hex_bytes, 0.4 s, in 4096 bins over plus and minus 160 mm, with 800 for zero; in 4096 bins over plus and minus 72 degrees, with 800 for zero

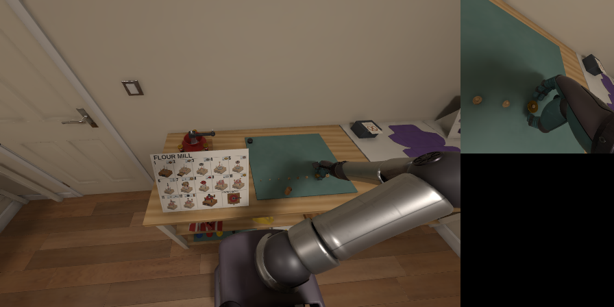R 487 722 461, 0 100 0, 30 0 95, 37, tips 15 21 124, 24 74 126, 7 73 125, -10 40 66, -21 39 60. Base. Camera 759, 0 76 65, 100 0 0

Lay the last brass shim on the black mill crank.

7FB7FD8138008008009EB7FF81B8068017DE7FD8007E5806800800800800800800800800800
